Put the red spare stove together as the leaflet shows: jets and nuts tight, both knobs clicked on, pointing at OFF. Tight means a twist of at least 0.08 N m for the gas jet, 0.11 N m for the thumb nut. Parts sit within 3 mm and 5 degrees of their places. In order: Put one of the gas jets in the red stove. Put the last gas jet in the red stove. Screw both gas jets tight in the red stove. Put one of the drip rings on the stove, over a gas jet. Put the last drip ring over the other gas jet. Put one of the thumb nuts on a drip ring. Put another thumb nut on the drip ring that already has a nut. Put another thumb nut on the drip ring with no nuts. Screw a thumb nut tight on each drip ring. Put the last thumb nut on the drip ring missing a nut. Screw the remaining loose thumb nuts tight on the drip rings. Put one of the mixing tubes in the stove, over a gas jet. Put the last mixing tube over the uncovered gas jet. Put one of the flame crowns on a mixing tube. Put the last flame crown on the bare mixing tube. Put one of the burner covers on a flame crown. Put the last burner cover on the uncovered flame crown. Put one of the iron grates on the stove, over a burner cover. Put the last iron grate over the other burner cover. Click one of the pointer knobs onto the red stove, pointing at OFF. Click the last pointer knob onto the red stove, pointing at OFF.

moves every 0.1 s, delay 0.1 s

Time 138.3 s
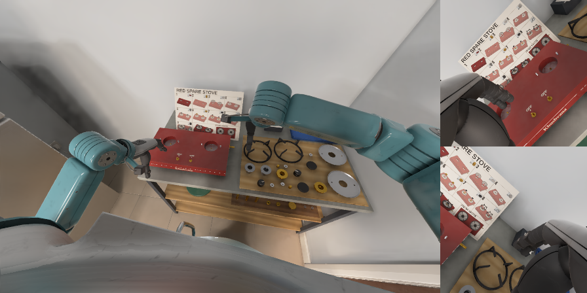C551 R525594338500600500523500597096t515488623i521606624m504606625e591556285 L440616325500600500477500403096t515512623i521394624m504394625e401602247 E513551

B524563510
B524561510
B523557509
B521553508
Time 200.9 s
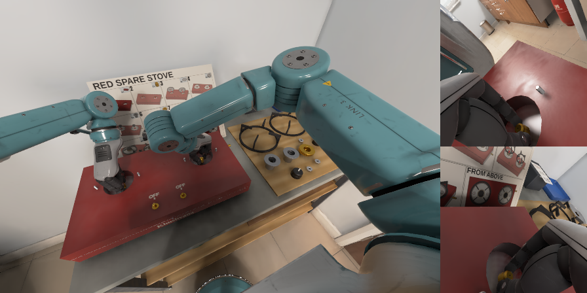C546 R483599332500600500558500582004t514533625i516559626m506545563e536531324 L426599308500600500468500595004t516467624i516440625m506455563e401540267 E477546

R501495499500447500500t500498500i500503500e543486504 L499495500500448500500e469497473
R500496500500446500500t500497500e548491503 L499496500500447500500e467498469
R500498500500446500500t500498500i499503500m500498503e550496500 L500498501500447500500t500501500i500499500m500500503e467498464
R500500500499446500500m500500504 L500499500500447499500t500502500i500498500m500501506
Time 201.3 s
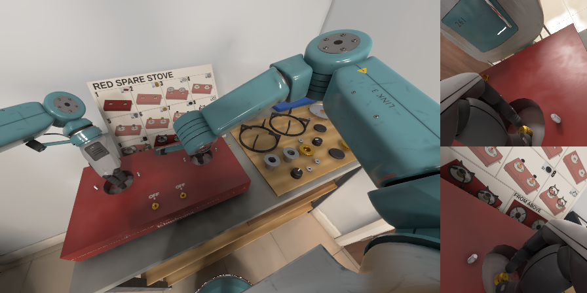C546 R483597333500600500490500600008t514530625i516561625m506545564e552525326 L425598308499600500415499553007t516468624i516438625m506455563e390539257 E477546

R500500500499446500500t501500500m500500505e547501495 L499500500501448499500m500501504e471494458
R500500501499450501500m500500503 L499500500501451499500m500501506
R500500501499457501500m500500502e523493494 L500500500500457499500t499501500m500501505
R500500501499462501500m500500502 L500500499500462499500m500500505
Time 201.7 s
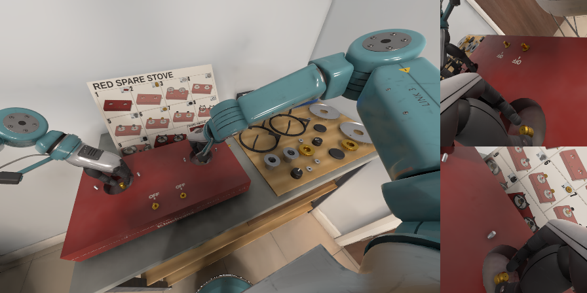C546 R483598332501600500424501565010t515529625i515564626m507544569e570525324 L425597308499600500402499482009t516470624i516436626m506456569e378537242 E477546

R500499501500465501500m500500502e504491497 L500500499501466499500e492485478
R500499501500467501500m500500502 L500500500501468500500m500500502
R500499501500469500500m500500502 L500500500500470500500e501473491
R499501501500469500500m500500502 L500500500500470500500
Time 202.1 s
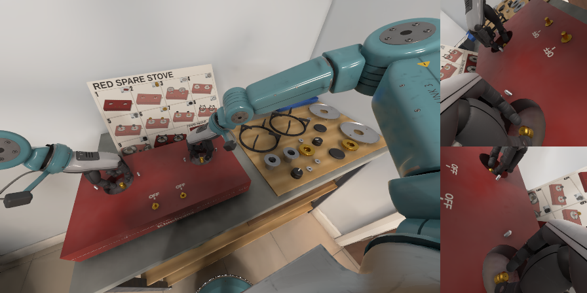C546 R483597333500600500402500519010t515529625i515564626m507544571e574522323 L425597308499600500424499436009t515470624i516436626m506456574e375531233 E477546

R500501501500468500500m500500502 L500500499500470500500e501484496
R500500500500467500500m500500502e492524506 L501500499500469499500e498503494
R499500499500467500500 L500500500500468499500e496516497
R499500499500462500500 L499499500500463500500e497521503
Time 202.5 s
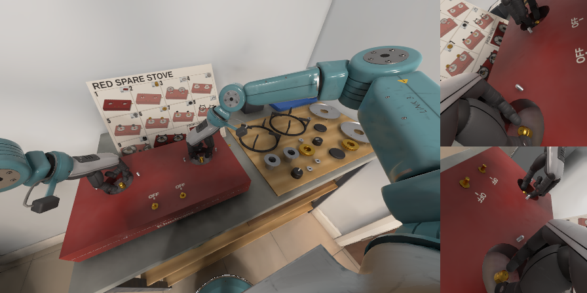C546 R483597333500600500404500474010t515529625i515564626m507544573e572532325 L425597307500600499458499409009t515470624i516436626m506457574e375524231 E477546

R500501500500455500500 L499500500500456500500
R500500500500450500500e457513505 L499500501501451500500
R499501499500447500500 L500502501501449500500
R499501500500446500500e445505498 L500504501500448500500e523501543
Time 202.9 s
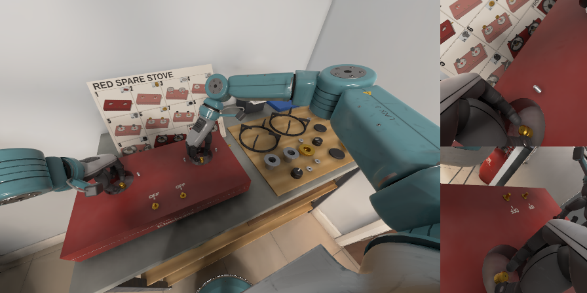C546 R483597333500600500437500422010t515529625i515564626m507544574e560539327 L425597307501600499516499401009t515470624i516436626m506457574e376530235 E477546

R500503500501446499500 L501506500500447500500e529501546
R500504500501446499500 L501505500500459501500
R500506500501446499500 L501503499499479501500
R500505500501457499500
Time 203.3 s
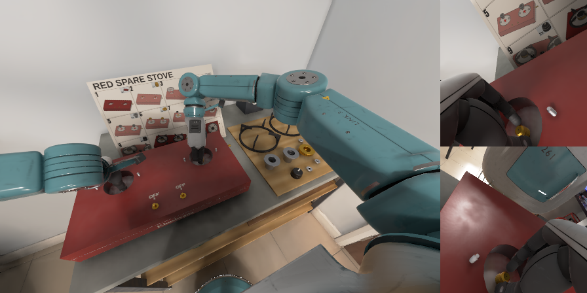C546 R483598332499600499509499400010t515529625i515564626m507544574e538541325 L425599308501600501576500435009t515470624i516436626m506457574e385531251 E477546

R500503500502478499500
hold
hold
hold
